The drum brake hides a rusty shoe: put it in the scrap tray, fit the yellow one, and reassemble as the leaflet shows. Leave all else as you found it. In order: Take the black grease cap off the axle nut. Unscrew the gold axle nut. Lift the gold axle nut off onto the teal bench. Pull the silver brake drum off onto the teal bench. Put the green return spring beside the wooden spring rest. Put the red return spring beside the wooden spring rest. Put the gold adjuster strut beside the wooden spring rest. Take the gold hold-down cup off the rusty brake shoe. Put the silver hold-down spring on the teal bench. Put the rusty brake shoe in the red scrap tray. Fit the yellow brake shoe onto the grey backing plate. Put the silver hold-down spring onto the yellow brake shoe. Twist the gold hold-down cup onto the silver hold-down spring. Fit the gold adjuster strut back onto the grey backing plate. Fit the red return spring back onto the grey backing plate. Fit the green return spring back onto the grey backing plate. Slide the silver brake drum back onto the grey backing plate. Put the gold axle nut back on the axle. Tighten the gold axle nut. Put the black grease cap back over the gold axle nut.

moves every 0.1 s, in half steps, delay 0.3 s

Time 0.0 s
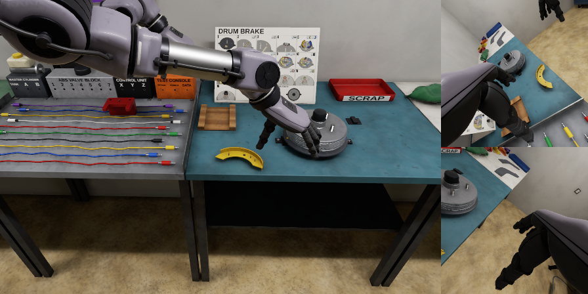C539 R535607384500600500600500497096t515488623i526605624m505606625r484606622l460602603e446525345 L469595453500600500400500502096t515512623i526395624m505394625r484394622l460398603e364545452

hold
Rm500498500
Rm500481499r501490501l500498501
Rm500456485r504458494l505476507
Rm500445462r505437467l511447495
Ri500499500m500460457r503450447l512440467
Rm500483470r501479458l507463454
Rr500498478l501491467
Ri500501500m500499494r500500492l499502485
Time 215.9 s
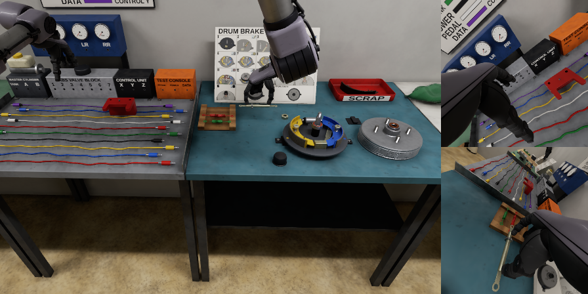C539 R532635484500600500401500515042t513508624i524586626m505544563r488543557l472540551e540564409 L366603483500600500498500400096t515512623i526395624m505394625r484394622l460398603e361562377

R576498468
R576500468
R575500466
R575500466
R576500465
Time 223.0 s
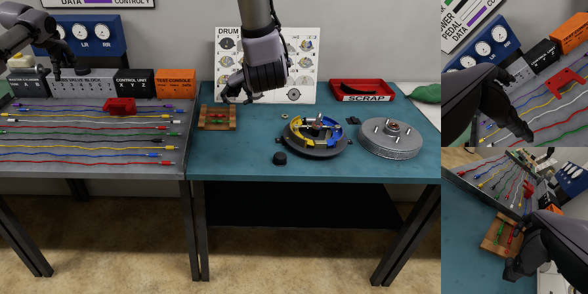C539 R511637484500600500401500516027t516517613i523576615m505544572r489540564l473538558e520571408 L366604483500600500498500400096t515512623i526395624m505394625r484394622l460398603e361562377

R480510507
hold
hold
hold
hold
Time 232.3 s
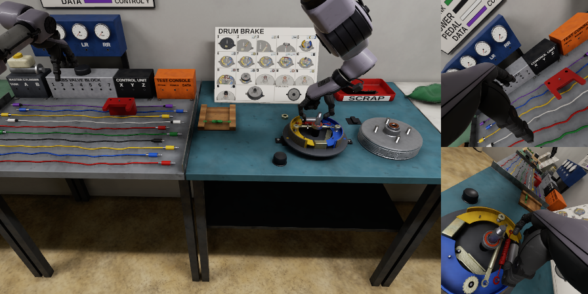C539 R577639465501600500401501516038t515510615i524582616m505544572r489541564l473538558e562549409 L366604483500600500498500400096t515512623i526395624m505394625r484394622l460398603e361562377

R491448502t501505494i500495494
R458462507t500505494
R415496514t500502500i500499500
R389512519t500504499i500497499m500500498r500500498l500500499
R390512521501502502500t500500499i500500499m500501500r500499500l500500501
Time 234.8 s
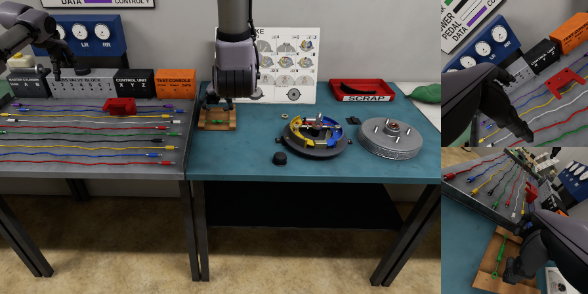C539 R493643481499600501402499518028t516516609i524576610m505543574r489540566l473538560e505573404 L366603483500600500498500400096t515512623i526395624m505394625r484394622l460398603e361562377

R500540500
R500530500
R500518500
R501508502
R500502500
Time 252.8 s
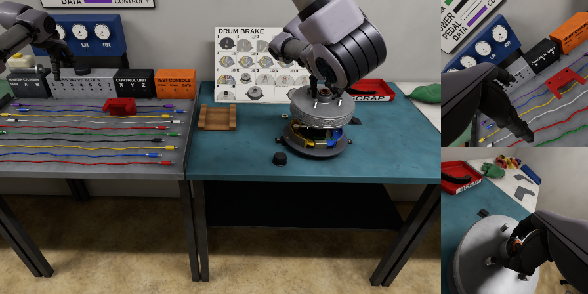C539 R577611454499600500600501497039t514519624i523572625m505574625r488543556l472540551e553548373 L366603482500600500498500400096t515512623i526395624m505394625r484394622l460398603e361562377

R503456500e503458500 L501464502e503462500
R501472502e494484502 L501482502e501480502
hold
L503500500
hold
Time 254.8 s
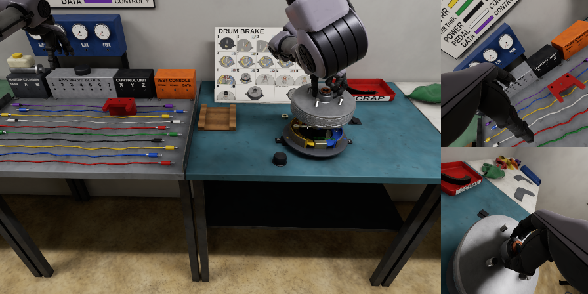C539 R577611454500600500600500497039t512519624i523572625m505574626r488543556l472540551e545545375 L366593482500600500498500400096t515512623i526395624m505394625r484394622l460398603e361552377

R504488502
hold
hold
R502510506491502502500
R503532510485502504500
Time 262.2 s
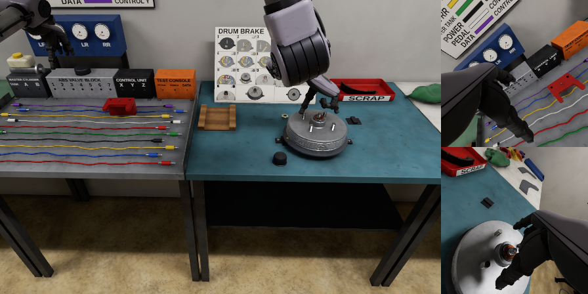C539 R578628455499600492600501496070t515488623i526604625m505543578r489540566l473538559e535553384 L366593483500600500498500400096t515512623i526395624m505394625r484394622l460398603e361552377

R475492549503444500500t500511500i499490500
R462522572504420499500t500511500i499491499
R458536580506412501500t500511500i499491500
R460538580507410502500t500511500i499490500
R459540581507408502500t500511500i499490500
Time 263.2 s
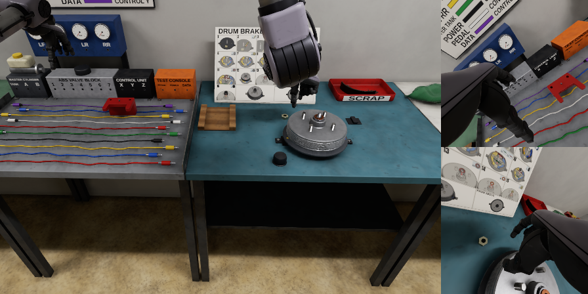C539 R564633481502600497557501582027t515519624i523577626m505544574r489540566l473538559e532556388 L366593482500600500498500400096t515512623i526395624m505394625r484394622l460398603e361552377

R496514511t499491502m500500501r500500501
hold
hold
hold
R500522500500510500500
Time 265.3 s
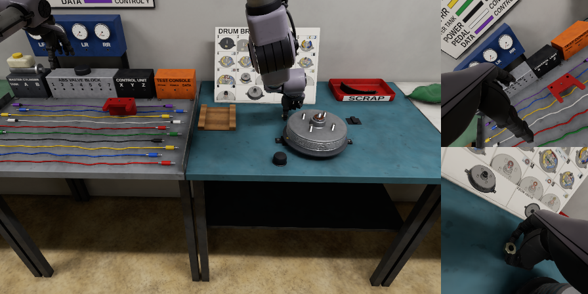C539 R559655492500600500529500596011t515528625i522564626m505544574r489541566l473538560e526560408 L366593483500600500498500400096t515512623i526395624m505394625r484394622l460398603e361552377

Rt502518494i499484493m500500497r500500497l500500497
Rt503519495i499483494m500500497r500500497
Rm500500497r500500497l500500498
Rm500500497r500500497l500500498
Rt504517495i498482493m500500497r500500497l500500498
R500496500
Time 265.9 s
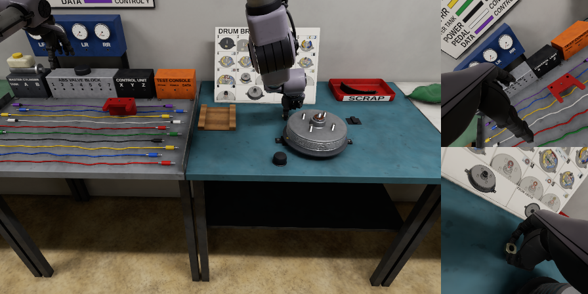C539 R559655492500600500529500596008t513529624i522561625m505544571r489541563l473538557e526560408 L366593483500600500498500400096t515512623i526395624m505394625r484394622l460398603e361552377

R500470500500498500500m500500497r500501497l500501498
R502442496500492500500
R510430483499466498500t505517495m500500497l500501498
R515428471499438498500m500501498r500501499l500501498
R519428463500418500500
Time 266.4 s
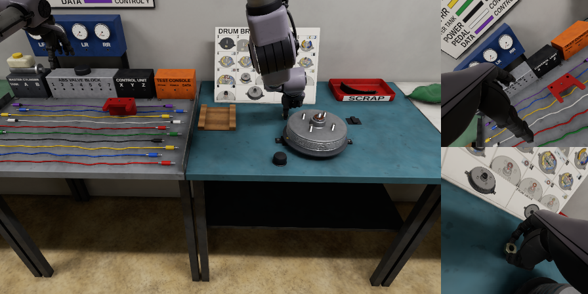C539 R559652492500600500529500596008t513530624i522562626m505544566r488541558l473538554e526559406 L366593483500600500498500400096t515512623i526395624m505394625r484394622l460398603e361552377

R518430461500410503500
R517446460500406503500
R518466461498404501500
R519478458500404503500
R520480460500404503500
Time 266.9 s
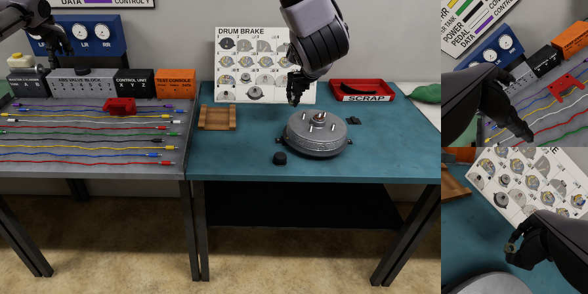C539 R563634484501600500474501597009t514529624i522562626m505545563r488542556l472540551e548548393 L366594482500600500498500400096t515512623i526395624m505394625r484394622l460398603e361551377

R520482460500406503500
R520484460498406501500
R521486459498406501500
R521484459497404500500
R520484460497404500500
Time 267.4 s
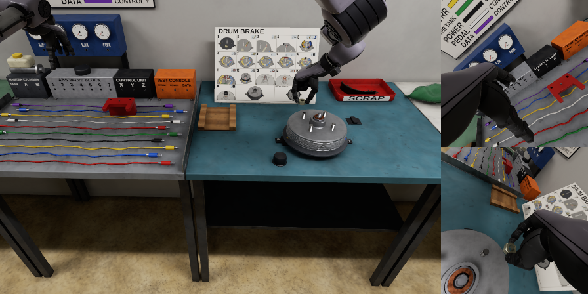C539 R567627473501600501409500542009t514529624i522562626m505545563r488542556l472540551e562539402 L366593483500600500498500400096t515512623i526395624m505394625r484394622l460398603e361552377

R519486458497406500500
R519490458497408500500
R519492458497406500500
R515498466497422500500
R512504476499442498500
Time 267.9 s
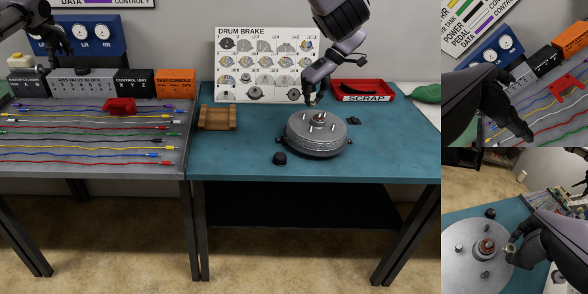C539 R573623462500600501409501458009t514529624i522562626m505545563r488542556l472540551e559542412 L366593483500600500498500400096t515512623i526395624m505394625r484394622l460398603e361552377

R508506487499468498500
R504502495499488498500
hold
hold
hold
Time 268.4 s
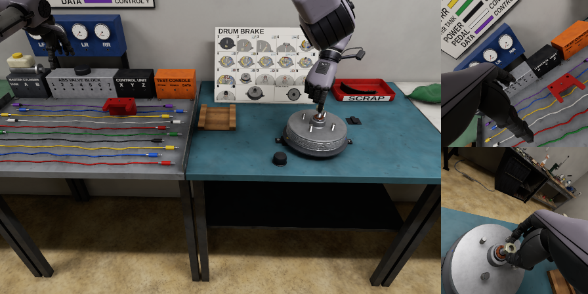C539 R576623454500600501450500414009t514529624i522562626m505545563r488542556l472540551e553546411 L366593483500600500498500400096t515512623i526395624m505394625r484394622l460398603e361552377

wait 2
R499502498
R500504497500498503500
R500508497
R500510500500500500500
R500512500
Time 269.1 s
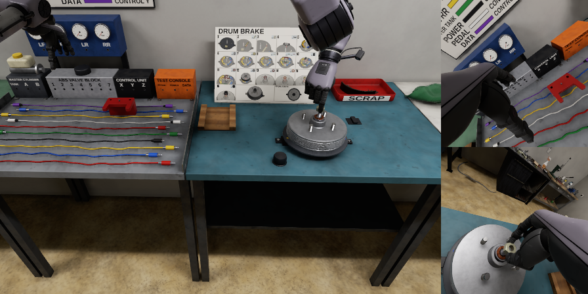C539 R576623454500600500451500413009t514529624i522562626m505545563r488542556l472540551e552546411 L366593483500600500498500400096t515512623i526395624m505394625r484394622l460398603e361552377

R500512500
R501510502
R500498500
hold
hold
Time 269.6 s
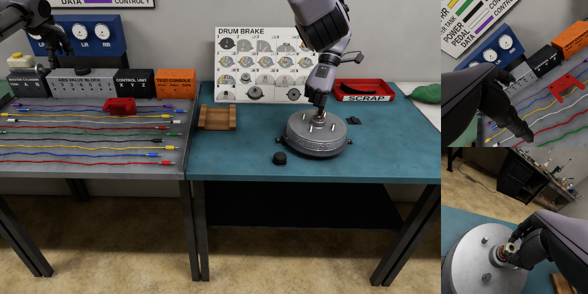C539 R576625454500600500451500413009t514529624i522562626m505545563r488542556l472540551e551547412 L366593483500600500498500400096t515512623i526395624m505394625r484394622l460398603e361551377

hold
hold
hold
R500494500
R500490500
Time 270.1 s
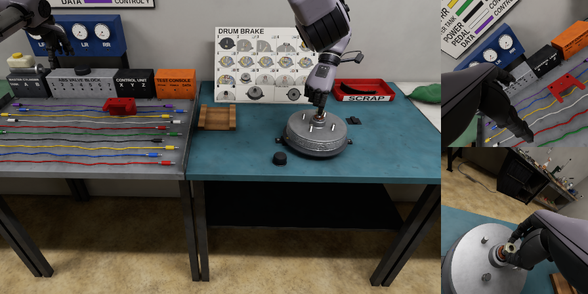C539 R576625454500600500451500413009t515529624i522562626m505545563r488542556l472540551e551547412 L366593483500600500498500400096t515512623i526395624m505394625r484394622l460398603e361552377

R502492499
hold
hold
hold
R500502500
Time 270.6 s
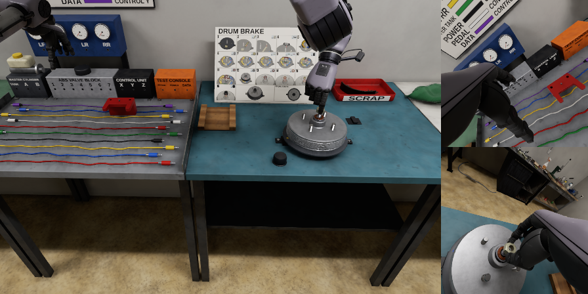C539 R576624454500600500451500413009t515529624i522562626m505545563r488542556l472540551e552547411 L366593483500600500498500400096t515512623i526395624m505394625r484394622l460398603e361552377

R501508502
R500510503
R500512503
R500512500
R499512498
R499508498
R500500500
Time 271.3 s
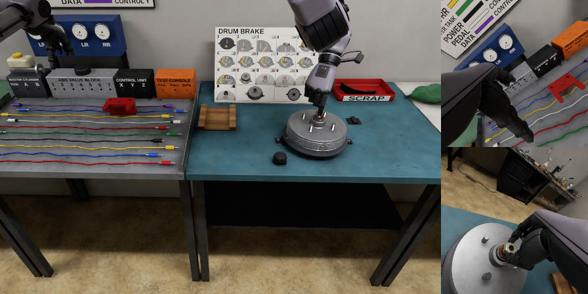C539 R576625454500600500451500413009t515529624i522562626m505545563r488542556l472540551e551547413 L366593483500600500498500400096t515512623i526395624m505394625r484394622l460398603e361552377

hold
R499500498
hold
hold
hold
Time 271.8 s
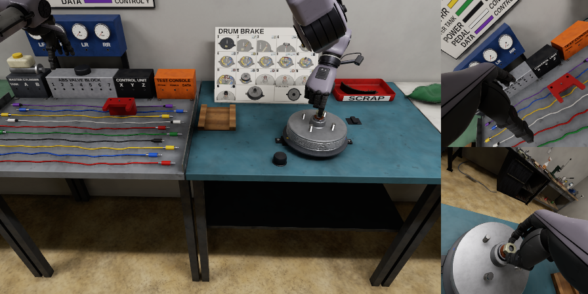C539 R577627454500600500451500413009t515529624i522561626m505545563r488542556l472540551e550548414 L366594483500600500498500400096t515512623i526395624m505394625r484394622l460398603e361552377

R499502498500512500500
R497502500500526500500
R497502500500536500500
R498502501500548500500
R498504501500574500500
R500504500503600500500
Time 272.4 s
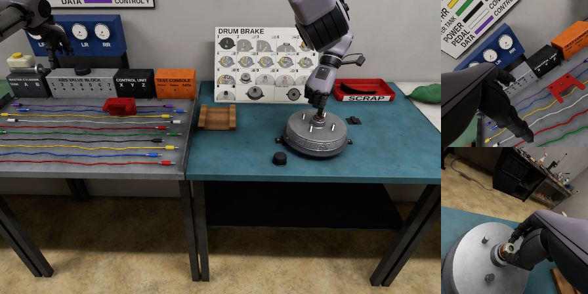C539 R576627454500600500443500418009t514529624i522561626m505545563r488542556l472540551e552547413 L366593483500600500498500400096t515512623i526395624m505394625r484394622l460398603e361551377

R501502502503610500500
R501502502501614502500
R501502502501614502500
R503502500503616500500
R503502500503614500500
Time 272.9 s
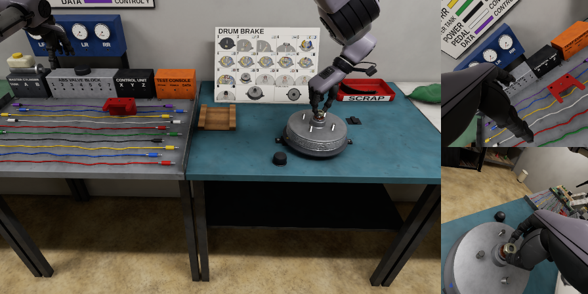C539 R577627454501600500403501477009t514529624i522561625m505545563r488542556l472540551e562538405 L366594483500600500498500400096t515512623i526395624m505394625r484394622l460398603e361551377

R504502499503610500500
R503502498503590500500
R503502498503566500500
R503502498502556499500
R503504498502552499500
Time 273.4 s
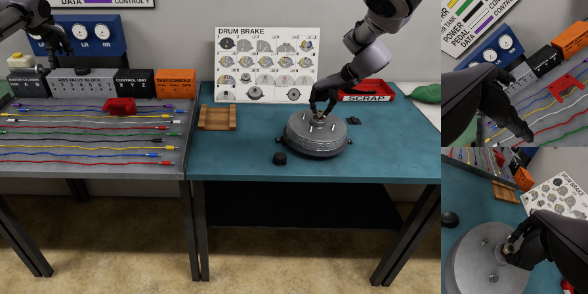C539 R577627455500600499431501573009t514529624i522561625m505545563r488542556l472540551e572522386 L366594483500600500498500400096t515512623i526395624m505394625r484394622l460398603e361551377

R502502499502550499500t505518494l500501499
R502502499502548499500
R502502499502546496500
R500502497500546497500
R499502498502546499500
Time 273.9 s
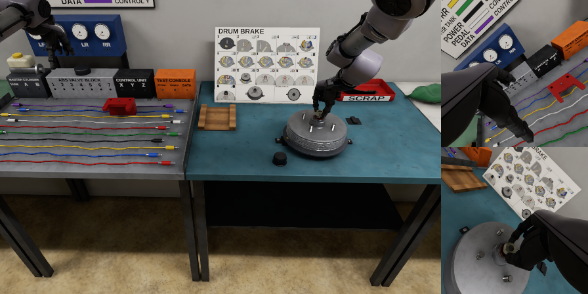C539 R578627454499600499479501598009t515529624i522562626m505545563r488542556l472540551e569521376 L366593483500600500498500400096t515512623i526395624m505394625r484394622l460398603e361551377

R500502497502550499500
R499502498500558497500
R499502498500562497500
R500502497500566497500
R500502497499584498500
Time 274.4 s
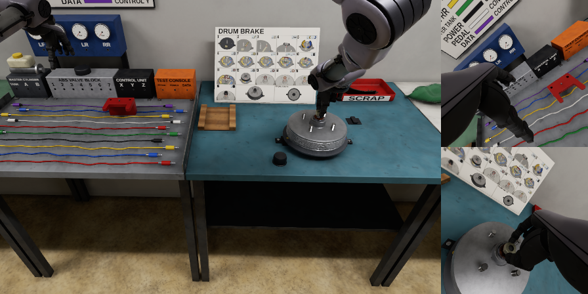C539 R578627454499600500522500597009t515529624i522562626m505545563r488542556l472541550e558530367 L366593483500600500498500400096t515512623i526395624m505394625r484394622l460398603e361552377

R500502497500604500500
R499502496500614500500
R498502497499618498500
R498502497496616498500
R496502498497614500500
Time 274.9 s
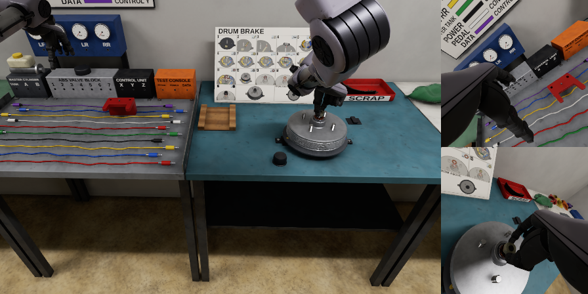C539 R578627454499600501581500558009t515529624i522561625m505545563r488542556l472541550e546540367 L366593483500600500498500400096t515512623i526395624m505394625r484394622l460398603e361552377

R496502498497616500500
R496502498497616500500
R496502501496616501500
R496502501497604502500
R497500500497564502500
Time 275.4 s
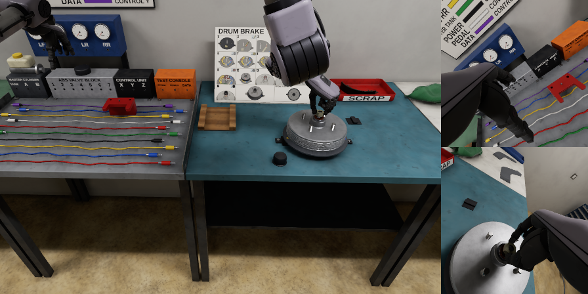C539 R577627453500600502591501458009t515528624i522561625m505545563r488542556l472541550e534554387 L366593483500600500498500400096t515512623i526395624m505394625r484394622l460398603e361552377

R499500498497522500500
hold
R499502498498500501500
hold
hold
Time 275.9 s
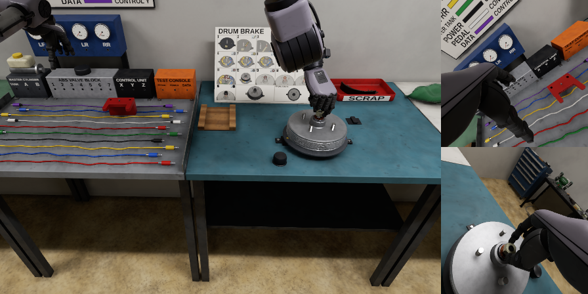C539 R577627453501600501542500409009t515528624i522561625m505545563r488542556l472541550e537555403 L366594483500600500498500400096t515512623i526395624m505394625r484394622l460398603e361552377

R499502498500498500500t502513497i499488496
R498502501500496500500t501504499i500497499
R498502501500494500500t500499500i500501500
R498502501500488500500
R499502498500476500500t500499500
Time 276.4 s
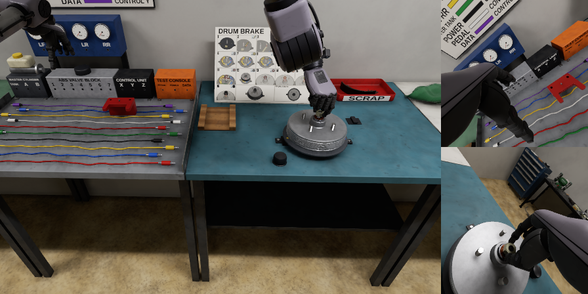C539 R577627453500600500542500409010t515528624i522561625m505545563r488542556l472541550e537555404 L366593483500600500498500400096t515512623i526395624m505394625r484394622l460398603e361552377

R499500498500460500500t500499500i500500499
R502500499500430500500t500497500i500503500
R503500500500400500500t500494500i501508500m500499504r500499503l500499503
R503500498502386499500t500495500i501508500m500500506r500498506l501497505
R504500499502384499500t500498500i500505500m500500506r500498506l501497505
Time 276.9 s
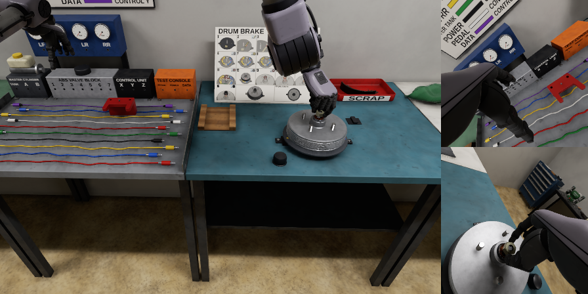C539 R577627453500600500563500422013t515526624i522564625m505545563r488542556l472541550e535556400 L366593483500600500498500400096t515512623i526395624m505394625r484394622l460398603e361552377

R504500499502384499500t500501500i500501500m500500506r500499506l500499505
R504498502502384499500i500499500m500499505l500500504
R501498502501384502500r500500503
R502498503501386502500
R502498503503392500500m500500501l500500501
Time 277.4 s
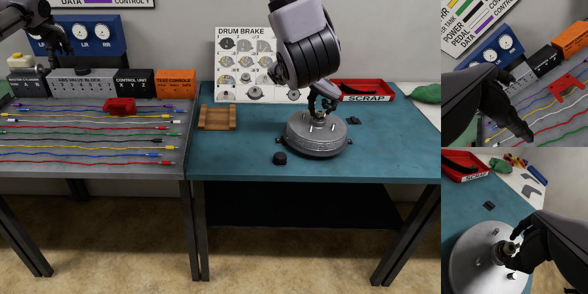C539 R578628453500600499599500514021t515522624i523572626m505544571r489540564l473538557e536550377 L366593483500600500498500400096t515512623i526395624m505394625r484394622l460398603e361551377

R501500502501394502500
R502498503501412502500
R502496506503434500500
R502498503503448500500
R501500502501452502500
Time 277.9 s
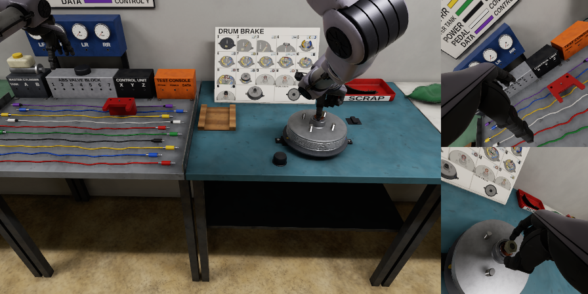C539 R578628453501600499542501591020t515522624i523571625m505543574r489540566l473538560e552534366 L366593483500600500498500400096t515512623i526395624m505394625r484394622l460398603e361551377

R501500502500450500500
R501500502499450498500
R500500500497452500500
R498500501498452501500
R498500501498452501500
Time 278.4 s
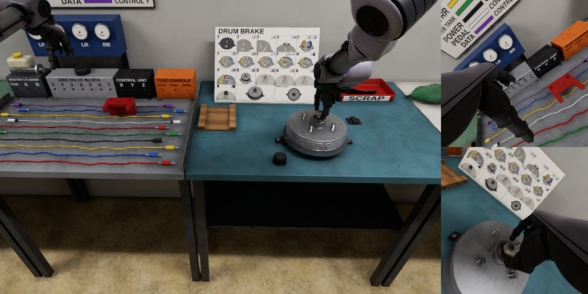C539 R578628454501600501495499600020t515522624i523571625m505543574r489540566l473538560e563527370 L366593483500600500498500400096t515512623i526395624m505394625r484394622l460398603e361552377

R498498501498448501500
R497498502498428501500
R498498504498410501500
R495500504498396501500
R494500499498386501500
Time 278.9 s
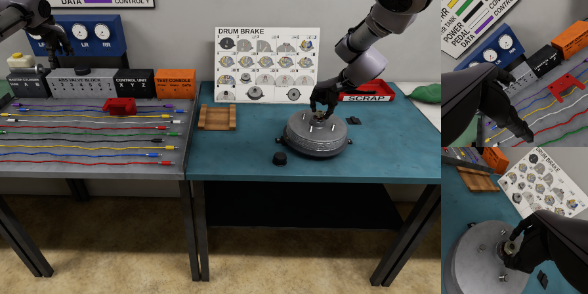C539 R578628454501600500450500586020t515522624i523571625m505543574r489540566l473538560e572520381 L366593483500600500498500400096t515512623i526395624m505394625r484394622l460398603e361552377

R494500499497382500500
R496500498497384500500
R496502498496384498500
R498502497496384498500
R498500497496382498500
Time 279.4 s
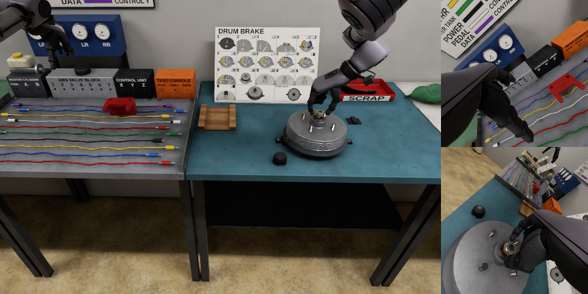C539 R577627455500600502400500505020t515522624i523571625m505543574r489540566l473538560e567532398 L366594483500600500498500400096t515512623i526395624m505394625r484394622l460398603e361552377

R498500497496388498500
R498500497495422496500
hold
R502498499498494497500
hold
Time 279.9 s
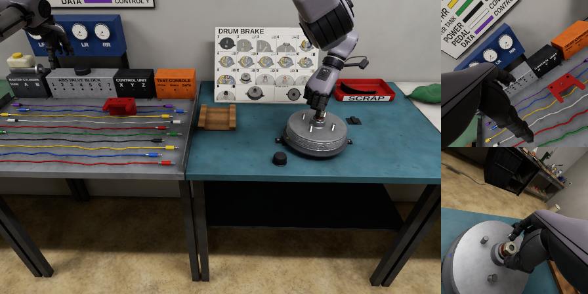C539 R576627454498600502443500418020t515522624i523571625m505543574r489540566l473538560e553546413 L366593483500600500498500400096t515512623i526395624m505394625r484394622l460398603e361552377

Rt500501500i500499500
R498500501500506500500t500504500i500496500
R500500503500514500500t500508500i499493500
R501500502499516498500t500510500i499490500
R500500500499514498500t501503499i500497499
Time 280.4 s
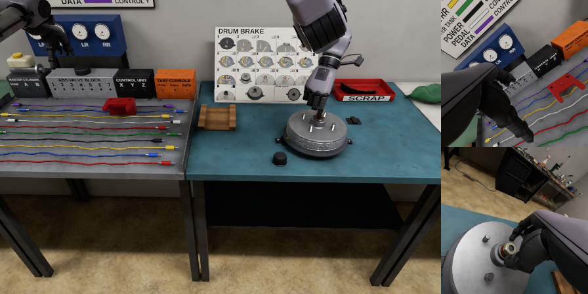C539 R576627454500600500449500414019t515523624i523571625m505543574r489540566l473538560e550548414 L366593483500600500498500400096t515512623i526395624m505394625r484394622l460398603e361552377

R502500499500520500500t501507498i499493498m500500498r500500498l500500498
R502500499500534500500t502514495i499488495m500500497r500500497
R503500500500564500500t502516495i499486495m500500497r500500497l500500497
R503500500501594502500t503517495i499485495m500500497r500500497
R503500500501610502500m500500497r500500497l500500498
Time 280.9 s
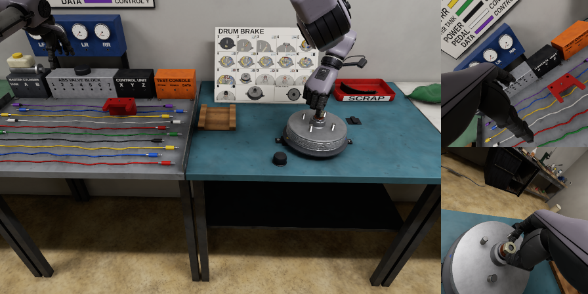C539 R576627454500600500435500424009t514529624i522563625m505543573r489540565l473538559e552546414 L366593483500600500498500400096t515512623i526395624m505394625r484394622l460398603e361552377

R503498500501614502500m500500497r500500497l500500498
R504498499503618500500m500500497r500500497l500500498
R504500499503614500500
R504500499501616502500t505516496m500500497r500501497l500501498
R503500498501614502500
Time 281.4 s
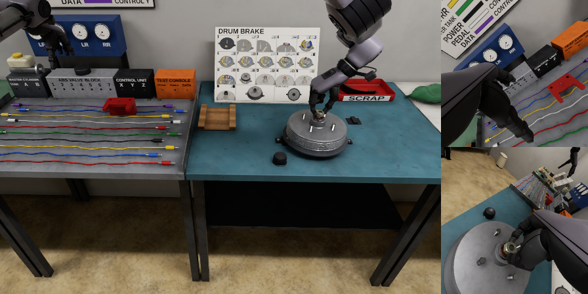C539 R577627455501600500400501503008t513530624i522563625m505544568r489540560l473538555e564537403 L366593483500600500498500400096t515512623i526395624m505394625r484394622l460398603e361551377

R503498498503594500500m500500497l500501498
R500500497503572500500m500501498r500501499l500501498
R500500497502558499500
R500500497502556499500
R500500497502554499500
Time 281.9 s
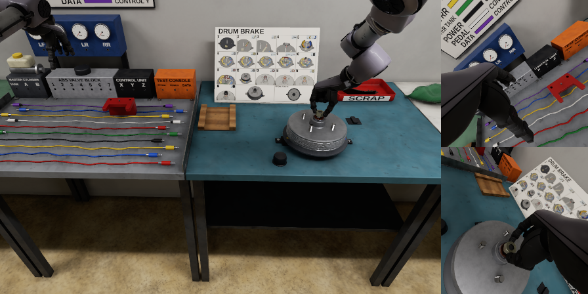C539 R578628455500600499445501583008t513531624i522563625m505544564r488541557l473539552e572522385 L366593483500600500498500400096t515512623i526395624m505394625r484394622l460398603e361551377

R499500498502550499500
R499500498502548499500
R499500498502546499500
R499500498502548499500
R499500498502554499500
